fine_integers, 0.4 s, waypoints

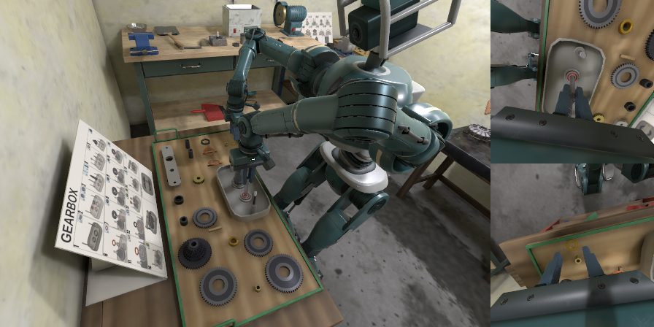R 324 -287 64, 1 0 -100, 0 100 0, 39. L 391 24 118, 0 0 -100, 100 0 0, 12. Base. Camera 622 505 676, -31 -67 -68, -93 36 7
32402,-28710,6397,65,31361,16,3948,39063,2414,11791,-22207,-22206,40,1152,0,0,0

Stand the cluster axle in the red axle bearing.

32410,-28709,6396,65,31362,17,3948,39067,2405,11778,-22207,-22205,41,2152,-10,7,-1
